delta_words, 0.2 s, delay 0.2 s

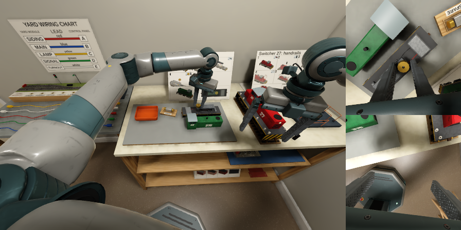R 324 370 262, 0 100 0, 94 0 -33, 128. L 145 474 526, 0 100 0, -83 0 56, 33. Camera 562, 0 73 68, 100 0 0

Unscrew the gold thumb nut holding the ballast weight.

R right 0 tipaway 0 L right 0 ccw 9 close 33
